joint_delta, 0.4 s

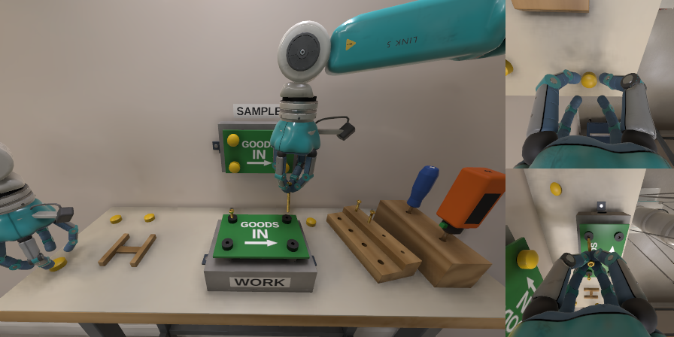R joints 81 32 -78 89 -94 83 119, 457 -73 178, 0 0 -100, -70 71 0, 0, tips 0 -5 123, 6 0 123, 0 8 124, -6 0 123. L joints 51 73 -80 96 -100 59 -99, 411 426 38, 1 0 -100, -71 -70 0, 40, tips 0 27 123, 27 0 123, 0 -27 123, -27 0 123. Torso joints 572. Base. Head 0 25. Camera 168 0 349, 91 0 -42, 0 -100 0

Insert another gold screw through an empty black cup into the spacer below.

R493502502495502494491500t500508495i488503493m500482489r512503493 L500500500500500500500499t500500501i500500500m500501500r500500500 B500500500 E500500
